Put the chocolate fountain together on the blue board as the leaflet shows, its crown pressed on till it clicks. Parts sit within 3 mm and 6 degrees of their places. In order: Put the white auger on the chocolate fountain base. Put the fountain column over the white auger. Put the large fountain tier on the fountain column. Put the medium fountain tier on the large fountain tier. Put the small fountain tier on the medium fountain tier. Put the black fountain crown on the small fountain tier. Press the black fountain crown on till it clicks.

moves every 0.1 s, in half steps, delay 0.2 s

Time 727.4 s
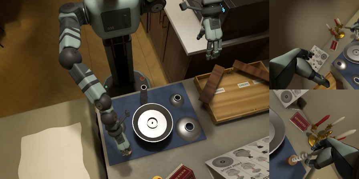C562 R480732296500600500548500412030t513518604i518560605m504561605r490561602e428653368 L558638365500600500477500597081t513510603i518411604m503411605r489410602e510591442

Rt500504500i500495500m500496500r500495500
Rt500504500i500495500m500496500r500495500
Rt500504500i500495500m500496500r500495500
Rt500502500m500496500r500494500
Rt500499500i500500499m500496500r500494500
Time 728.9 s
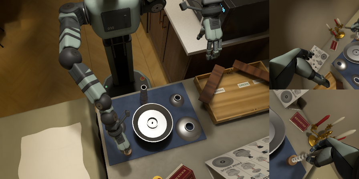C562 R480732296500600500548500412015t513524604i518552605m503551605r490546603e428653368 L558638365500600500477500597081t513510603i518411604m503411605r489410602e510591442

R499490504i499497499
R499472504
R499452502
R499436502
R499422504
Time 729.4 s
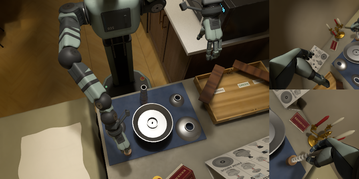C562 R480728296500600500548500412015t513523605i517552605m503551605r490546603e428650368 L558638364500600500477500597081t513510603i518411604m503411605r489410602e510591442

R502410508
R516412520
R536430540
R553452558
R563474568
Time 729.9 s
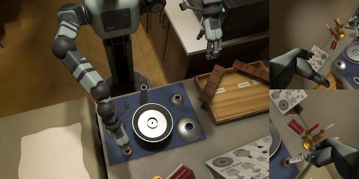C562 R481709297500600499547499412015t513523605i517552605m503551605r490546603e427638371 L558638365500600500477500597081t513510603i518411604m503411605r489410602e510591442

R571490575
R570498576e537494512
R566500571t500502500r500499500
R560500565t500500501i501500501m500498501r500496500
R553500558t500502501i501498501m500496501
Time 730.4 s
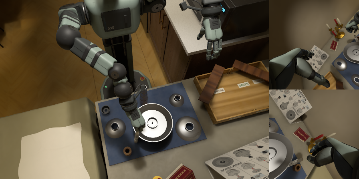C562 R499702315500600499548499412008t513528604i517549604m503549605r490546603e434631375 L558638365500600500477500597081t513510603i518411604m503411605r489410602e510591442

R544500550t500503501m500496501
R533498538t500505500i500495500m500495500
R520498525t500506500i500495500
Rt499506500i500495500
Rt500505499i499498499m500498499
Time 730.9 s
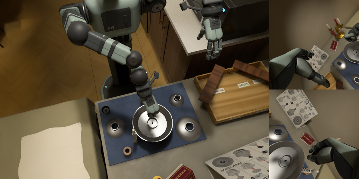C562 R514702329500600499547500412000t513532605i518546605m503543606r490542603e444629380 L558638365500600500477500597081t513510603i518411604m503411605r489410602e510591442

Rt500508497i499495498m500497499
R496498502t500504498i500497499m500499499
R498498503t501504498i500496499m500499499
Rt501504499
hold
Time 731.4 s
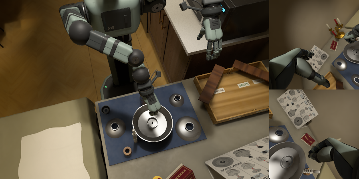C562 R514702329500600500548500412000t512536604i518544606m503541605r490542603e444629380 L558638365500600500477500597081t513510603i518411604m503411605r489410602e510591442

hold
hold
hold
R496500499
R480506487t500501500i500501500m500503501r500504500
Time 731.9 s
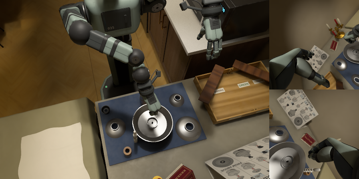C562 R515702329500600500548500412000t512536605i518543606m503542605r490542603e444629380 L558638365500600500477500597081t513510603i518411604m503411605r489410602e510591442

R461512472t500488501i500513501m500513501r499513501
R440518456t500475500i500521501m499522501r500522501
R427522443t500473500i500523500m500522500r500522500
R424524441i500517499m500518499
R430522447m501510499r500510499
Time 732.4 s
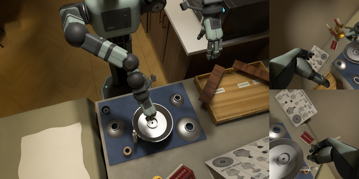C562 R507705324500600500548500412016t512525606i518555607m503554606r489554604e439630377 L558638365500600500477500597081t513510603i518411604m503411605r489410602e510591442

R447516461t500497499
R466510475
R483504489
R491500496500500500500
hold
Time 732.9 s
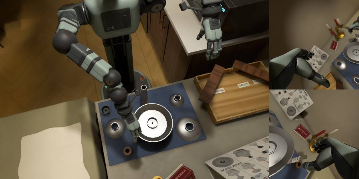C562 R491711311500600500548500412051t512507604i518571606m504571605r489572603e428634373 L558638365500600500477500597081t513510603i518411604m503411605r489410602e510591442

hold
hold
R502518501t500502500i500498499m500498500r500498500
R502538501t501506500i499499500m500499500
R502554501t500502500m500499500r500499500
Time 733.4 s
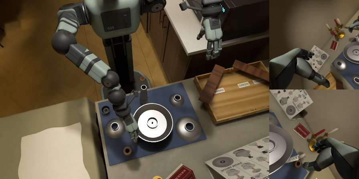C562 R490712310500600500548500412051t512507604i518571605m504571605r489572603e428635372 L558638365500600500477500597081t513510603i518411604m503411605r489410602e510591442

R501560498i500499500m500499500r500499500
R501558498i500499500
R499552502t500499500
R499540504e503538492
R499530504e501530496
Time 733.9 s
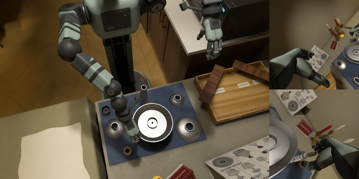C562 R491726309500600500548500412047t512510604i518570605m504570605r489570603e431643370 L558638364500600500477500597081t513510603i518411604m503411605r489410602e510591442

R497516501
hold
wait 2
Rt500504500i500497500m500497500r500496500
Rt500505500i500495500m500495500r500495500
Rt500505500i500495500m500495500r500495500
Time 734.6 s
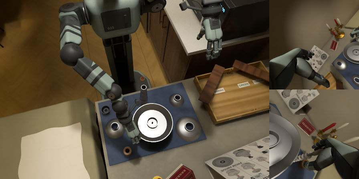C562 R491732309500600500548500412047t512509604i517569606m504570605r489570603e431648369 L558638365500600500477500597081t513510603i518411604m503411605r489410602e510591442

Rt500504500i500495500m500495500r500495500
Rt500504500i500494500m500495500r500494500
Ri500494500m500495500r500494500
Rt500504500i500494500m500495500r500494500
Rt500504500i500494500m500495500r500494500
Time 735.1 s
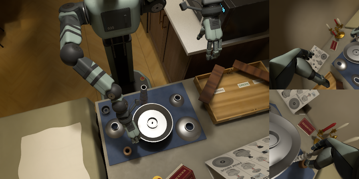C562 R491732309500600500548500412032t513516604i517561606m504562605r489561603e431648369 L558638365500600500477500597081t513510603i518411604m503411605r489410602e510591442

Rt500504500i500494500m500495500r500494500
Rt500504500i500494500m500495500r500494500
Rt500504500i500494500m500495500r500494499
Rt500504500i500494500m500495500r500494499
Rt500499500i500499499m500495500r500494500
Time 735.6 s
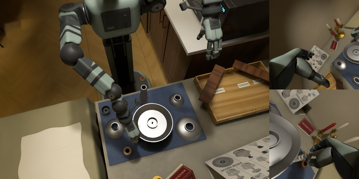C562 R491732309500600500548500412019t513521604i517552606m504554605r489552603e431648369 L558638365500600500477500597081t513510603i518411604m503411605r489410602e510591442

Rm500495500r500495500
R498500503m500495500r500495500
Rt500503500i500499500m500500499r500498500
Rt500509498i500496499m500500499
Rt500510498
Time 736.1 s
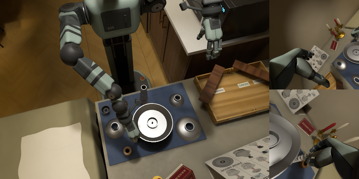C562 R491732310500600500548500412017t513519605i517551605m504547606r489543602e431648369 L558638365500600500477500597081t513510603i518411604m503411605r489410602e510591442

Rt500507499m500498499
Rm500497499
Rt501505499
hold
hold
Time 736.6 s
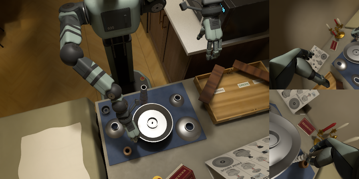C562 R491732310500600500548500412015t512522605i518551605m504549605r489543602e431648369 L558638365500600500477500597081t513510603i518411604m503411605r489410602e510591442

R499480502
R497458501
R496438499
R496426499
R497410501
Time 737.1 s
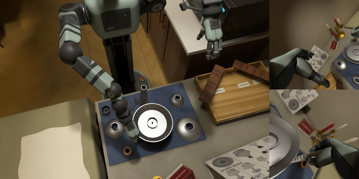C562 R491728309500600500548500412015t513522605i518551605m503548605r489543602e430645370 L558638364500600500477500597081t513510603i518411604m503411605r489410602e510591442

R497400501
R503398507
R515406517
R541440539
R564480559
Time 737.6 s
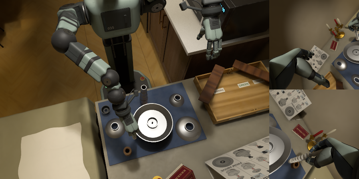C562 R491702310500600500548500412015t513522605i518551605m503548605r489543602e429629375 L558638365500600500477500597081t513510603i518411604m503411605r489410602e510591442

R570510565e547506512
R566522560e545516508
R554526552
R542520542
R528514530
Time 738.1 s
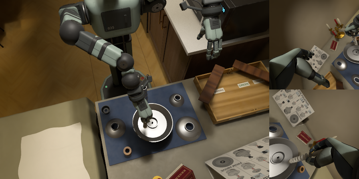C562 R508700324500600500548500412015t513522605i518551605m503548605r489543602e440628379 L558638365500600500477500597081t513510603i518411604m503411605r489410602e510591442

R517506521
R508502513t499506499m500499500
R503500507
hold
R499498502
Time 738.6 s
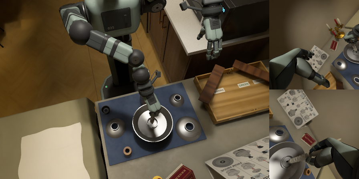C562 R515703329500600500548500412015t512522605i518551605m503549606r489543602e445630380 L558638365500600500477500597081t513510603i518411604m503411605r489410602e510591442

hold
hold
hold
R494506501
R493514500t501506499m500497499
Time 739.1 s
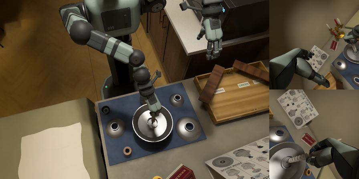C562 R515703329500600500548500412015t512522605i518551605m503549606r489543602e445630380 L558638365500600500477500597081t513510603i518411604m503411605r489410602e510591442

R493520500
R496522499
R497522501
R498520503
R498518503
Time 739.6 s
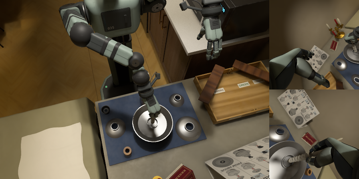C562 R514707329500600500548500412015t512522605i518551605m503548606r489543602e445632379 L558638365500600500477500597081t513510603i518411604m503411605r489410602e510591442

R498516503
R498512503
hold
R496502502
Ri500495499
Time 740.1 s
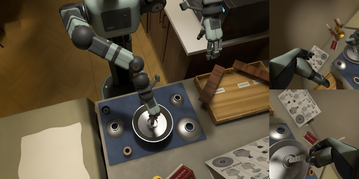C562 R515712329500600500548500412015t512522605i518551605m503548606r489543602e446634378 L558638365500600500477500597081t513510603i518411604m503411605r489410602e510591442

Rt501507499
Rt501508498
hold
Ri499495498 L497504498
L494516491501504503500
L490532479503508507500
L483550467506512509500
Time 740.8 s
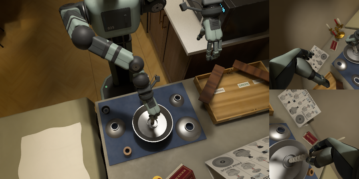C562 R514712329500600500548500412014t512522604i518550605m503548606r489543602e446634378 L558640364499600500478499598081t513510603i518411604m503411605r489410602e511591441

L478568457508514513500e543514463
L471582450506516516500e555518459
L464596448505518522500e560526451
L455608449505520525500e568538444
L447616449503518528500e574548441
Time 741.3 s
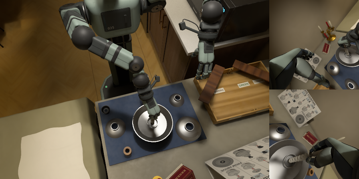C562 R514712329500600500548500412014t512522604i517550605m503548606r489543602e446634378 L551660352486599508493491599081t513510603i518411604m503411605r489410602e523595430

L442620450500516533500e577558440
L438618455498512537500e581570441
L437614461497508538500e584582447
L441608466495504540500e586594456
L451600468493496541500e583604464
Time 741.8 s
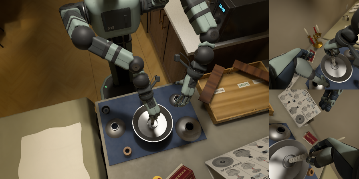C562 R514712329500600500548500412014t512522604i517550605m503548606r489543602e446634378 L534692339457589513510490599081t513510603i518411604m503411605r489410602e543612415

L466590471489488538500e580610476
L484582473489482536500e578614491
L505578477491474532500e572614504
L526574481491468528500e562610514
L546572487492464523500e556608524
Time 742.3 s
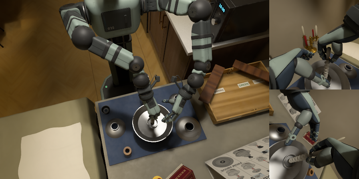C562 R514712329500600500548500412014t512522604i517550605m503548606r489543602e446634378 L526714331429571503502499600081t513510603i518411604m503411605r489410602e560634410

L565570495492462519500e548600533
Re501506498 L580570505497460512500e542590542
L589568513498460506500e538582548
L597564523501460503500e530568548
L602560531502462501500e523556546
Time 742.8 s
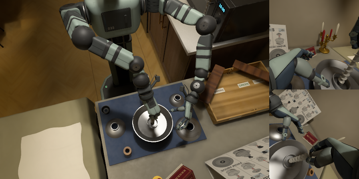C562 R515712329500600500548500412014t512522604i517550605m503548606r489543602e445634378 L543733328422557473468501595081t513510603i518411604m503411605r489410602e576661418

L597554534502466497500e518546545
L589546539503470495500e517540544
L578538539505474496500e513530539
L565530535503478495500e508520532
L551520528503484495500e506518520
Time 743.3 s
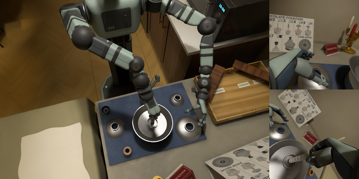C562 R515712329500600500548500412014t512522604i517550605m503548606r489543602e445634378 L572750336437559450438500578081t513510603i518411604m503411605r489410602e584676434

L533512519502490497500e503510514
L514504511e500504507
L501500506501498498500
hold
hold
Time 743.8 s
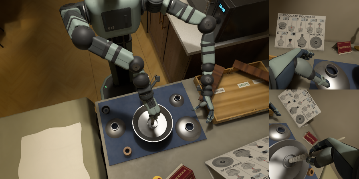C562 R514712329500600500548500412014t512522604i517550605m503548606r489543602e445634378 L581753340443561445431500572081t513510603i518411604m503411605r489410602e585678438

hold
L497498501
Rt500506499i500496499m500497499
Rt500503500i500498500m500499500
Rt500499500i500501500m500501500
Rr500501500
Ri500501500m500501500r500502500
Rt500499500i500501500m500502500r500502500
Rt500498500i500503500m500503500r500503500
